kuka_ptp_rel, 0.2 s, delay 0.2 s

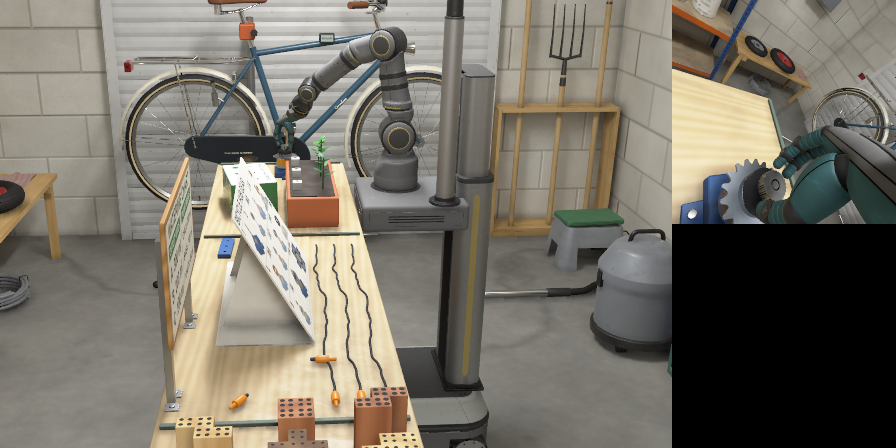R joints 1 1 -34 126 -23 19 33, 389 -244 106, 0 1 -100, 67 -74 -1, 34, tips 12 16 104, 20 63 105, 5 63 105. Torso joints 522. Base. Camera 383 2316 766, -6 -94 -34, -100 6 0

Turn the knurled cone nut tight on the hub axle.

PTP_REL {A1 4.95, A2 2.26, A3 0.57, A4 -2.01, A5 25.23, A6 6.92, A7 -36.17}
GRIP(34.7)
